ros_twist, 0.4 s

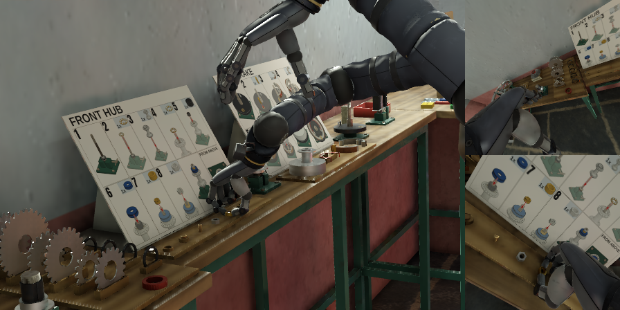R 605 -111 855, 0 0 -100, 92 -39 0, 5, tips 18 32 107, 18 60 108, 6 43 67, -9 40 59, -21 39 54. L 464 353 1190, 0 0 -100, -100 0 0, 96, tips 15 12 123, 21 -106 124, 4 -106 125, -13 -107 122, -28 -104 102. Base. Camera 362 1483 1353, 14 -97 -22, -99 -13 -7

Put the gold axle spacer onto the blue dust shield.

right_twist: {linear: {x: -0.009, y: -0.057, z: 0.076}, angular: {x: 0.00, y: 0.00, z: 0.00}}
right_gripper: {position: 0.000}
right_thumb: {thumb_x: 0.000, thumb_y: 0.000, thumb_z: 0.000}
right_index: {index_x: 0.000, index_y: 0.000, index_z: 0.000}
right_middle: {middle_x: 0.000, middle_y: 0.000, middle_z: -0.004}
right_ring: {ring_x: -0.002, ring_y: 0.002, ring_z: -0.001}
right_little: {little_x: -0.001, little_y: 0.003, little_z: -0.003}
left_twist: {linear: {x: 0.000, y: 0.000, z: 0.000}, angular: {x: 0.00, y: 0.00, z: 0.00}}
left_gripper: {position: 0.096}
left_thumb: {thumb_x: 0.000, thumb_y: 0.000, thumb_z: 0.000}
left_index: {index_x: 0.000, index_y: 0.000, index_z: 0.000}
left_middle: {middle_x: 0.000, middle_y: 0.000, middle_z: 0.000}
left_ring: {ring_x: 0.000, ring_y: 0.000, ring_z: 0.000}
left_little: {little_x: 0.000, little_y: 0.000, little_z: 0.000}
cmd_vel: {linear: {x: 0.000, y: 0.000}, angular: {z: 0.000}}
